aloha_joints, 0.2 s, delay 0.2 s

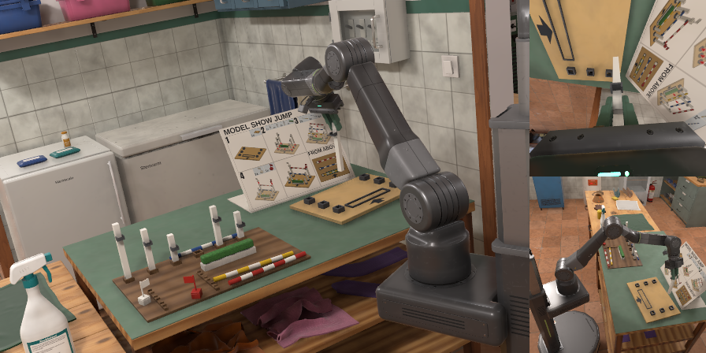R joints 26 51 47 -24 74 72, 615 -440 226, -3 -42 -91, 100 -7 0, 15. Torso joints 470. Base. Camera -603 1297 763, 64 -71 -30, -77 -62 -16
[0.461, 0.885, 0.817, -0.418, 1.289, 1.263, 0.14, 0.470, 0.000, 0.000, 0.000]

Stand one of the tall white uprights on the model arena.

[0.576, 0.967, 0.681, -0.424, 1.358, 1.298, 0.00, 0.470, 0.000, 0.000, 0.000]
